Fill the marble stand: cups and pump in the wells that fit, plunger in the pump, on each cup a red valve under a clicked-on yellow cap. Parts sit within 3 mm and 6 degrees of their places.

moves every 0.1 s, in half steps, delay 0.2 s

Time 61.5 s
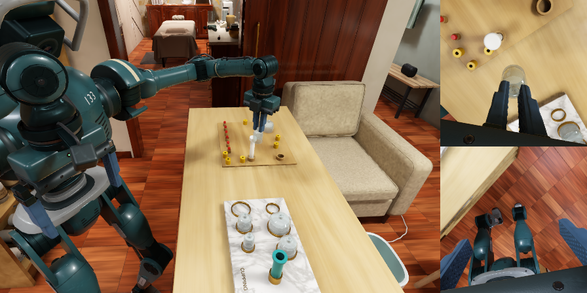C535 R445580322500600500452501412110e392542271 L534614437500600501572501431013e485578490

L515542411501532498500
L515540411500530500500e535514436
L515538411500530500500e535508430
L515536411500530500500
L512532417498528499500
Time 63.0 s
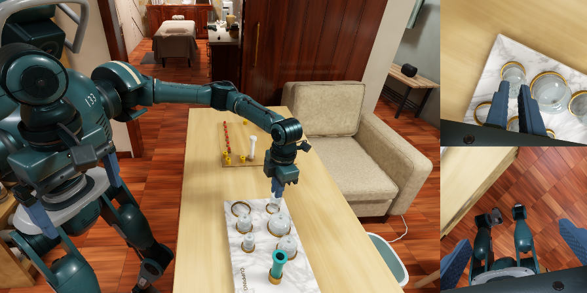C535 R445580322500600500452501412110e392543271 L542638387500600500529500404013e503587450

L496506499
L493512497
L494514498
L498512499
L500512500
L500512500
hold
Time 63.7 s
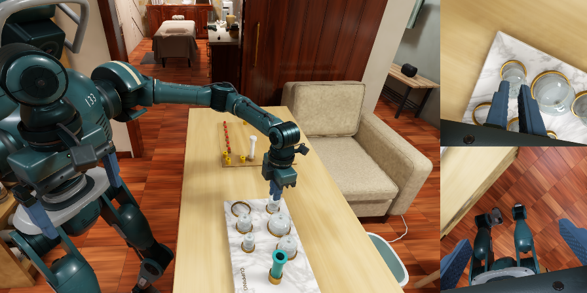C535 R445580322500600500452501412110e392543271 L541640386500600500529500404013e502588450

L500510500
hold
hold
L494500500504500491500
L490492498506500479500
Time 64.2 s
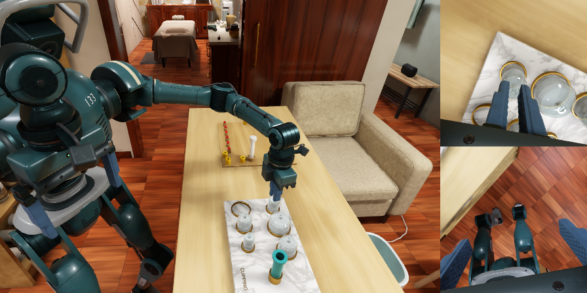C535 R445580322501600500452501412110e392543271 L541641386500600500529500404013e502589450

L488492498508500473500
L491496496507500475500
L494504498504500484500
L498510499
L500508500498500506500
